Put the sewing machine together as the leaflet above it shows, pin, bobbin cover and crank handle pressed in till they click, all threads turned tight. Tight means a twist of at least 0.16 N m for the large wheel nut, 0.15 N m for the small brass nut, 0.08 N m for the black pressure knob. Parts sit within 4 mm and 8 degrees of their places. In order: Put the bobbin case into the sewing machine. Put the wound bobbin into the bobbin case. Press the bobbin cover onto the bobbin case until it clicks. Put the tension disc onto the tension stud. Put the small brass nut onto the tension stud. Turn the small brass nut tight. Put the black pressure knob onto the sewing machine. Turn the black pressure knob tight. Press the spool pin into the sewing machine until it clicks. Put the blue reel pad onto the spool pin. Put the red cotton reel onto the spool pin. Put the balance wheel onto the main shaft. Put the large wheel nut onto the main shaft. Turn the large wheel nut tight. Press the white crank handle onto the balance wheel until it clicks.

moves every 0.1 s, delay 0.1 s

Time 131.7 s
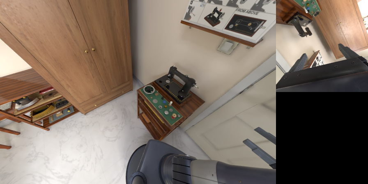C553 R609600270456515589411478459110e575533232 E526552

hold
B499503496
B497510485
B495520471
B493529458
B491537446
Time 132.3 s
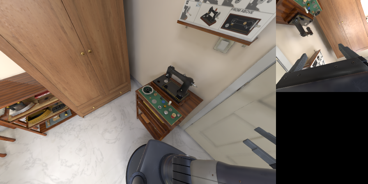C553 R609600270456515588411478459110e575533232 E526552

B490543437
B489548430
B489550428
B489550427
B489548430
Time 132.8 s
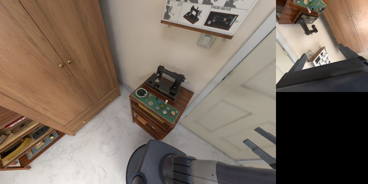C553 R609600270456515589411478459110e576533232 E526552

B490544436
B491538445
B493529457
B495521470
B497511485
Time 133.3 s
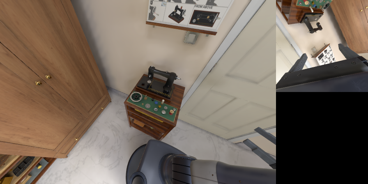C553 R610600270456515589411479460110e576533232 E526552

B499506495
B501511500
B501524501
B501537501
B501546501
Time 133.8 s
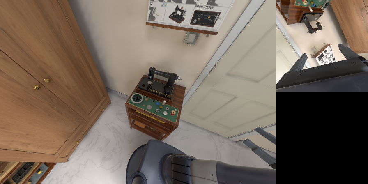C553 R609600270456515589411478459110e575533233 E526552

B501554500
B501560500
B502564500
B502563501
B502562501
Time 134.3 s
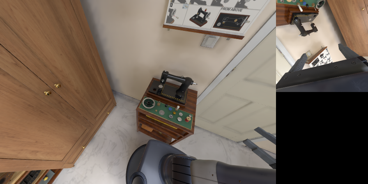C553 R609600270456515589411478459110e575533232 E526552

B501558500
B501552500
B501542500
B501533500
B501520500
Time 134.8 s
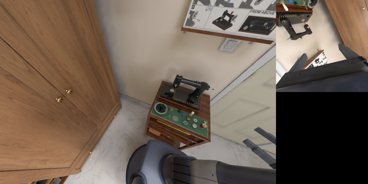C553 R610600270456515589411479459110e576533232 E526552

B500508500
hold
hold
hold
hold
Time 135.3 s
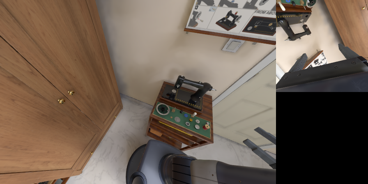C553 R609600270456515589411478459110e575533232 E526552

E491493
E468475
E438452
E415434
E412432
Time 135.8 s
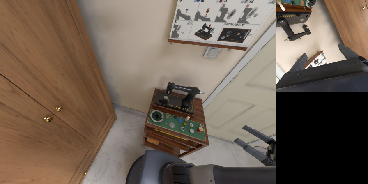C543 R598604291438515577422478442110e573537247 E514543

E432447
hold
hold
hold
hold
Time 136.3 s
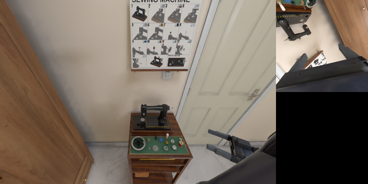C533 R581608312422515561437478425110e566541263 E500532

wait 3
R500501500
R500506500e500506500
R500512500e500513500
R499517500e499518500
R499522500e501521500
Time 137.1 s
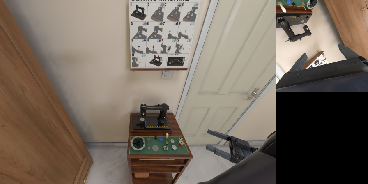C533 R581608312422515561437478425110e567541263 E500532

R500526500e503523501
R500525500e503522501
R500522500e501521500
R500520500e500520500
R500518500e499520500
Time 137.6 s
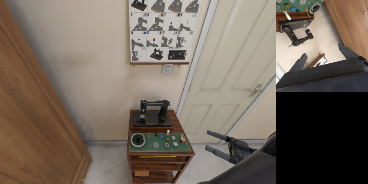C533 R581610312422515561437478425110e568542264 E500532

R499519500e499520500
R499520500e499520500
R500520500e500521500
R500521500e500521500
R500521500e500521500
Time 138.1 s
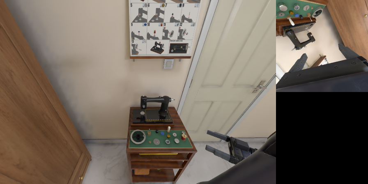C533 R581610312422515561437478425110e567541264 E500532

R500521500e500521500
R500520500e499521500
R499519500e498520500
R499514500e496519499
R500509500e496513499
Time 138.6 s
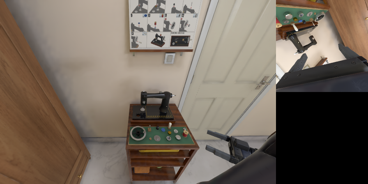C533 R580609312422515561437478425110e567541263 E500532

hold
hold
hold
hold
hold
R493507504498497494460
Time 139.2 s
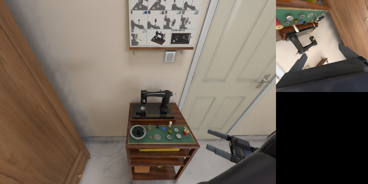C533 R581608312422515561437478425110e566541263 E500532

R486515508497493488460
R480521511496490483460
R479525511496489479460
R479526510497486476460
R480526507499484475462
